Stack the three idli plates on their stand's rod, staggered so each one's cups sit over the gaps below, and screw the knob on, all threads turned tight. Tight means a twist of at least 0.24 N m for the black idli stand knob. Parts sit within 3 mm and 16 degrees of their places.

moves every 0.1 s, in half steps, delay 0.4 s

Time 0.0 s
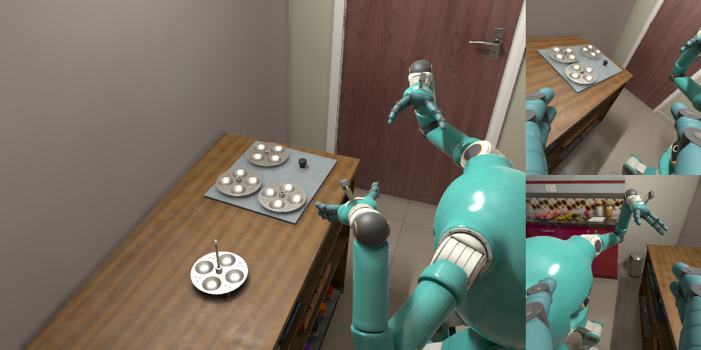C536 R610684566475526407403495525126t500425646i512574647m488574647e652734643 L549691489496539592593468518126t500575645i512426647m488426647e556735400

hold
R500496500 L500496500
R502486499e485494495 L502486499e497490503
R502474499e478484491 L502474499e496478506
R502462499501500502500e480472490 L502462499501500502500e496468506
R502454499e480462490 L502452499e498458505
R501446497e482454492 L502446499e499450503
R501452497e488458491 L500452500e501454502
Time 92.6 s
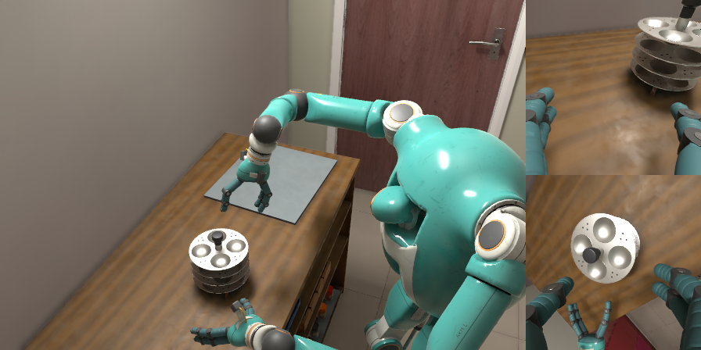C536 R483712508471595491585530543090t500446646i512553646m488553647e522675582 L468752447441545567575500566126t500575645i512426647m488426647e575730387

done
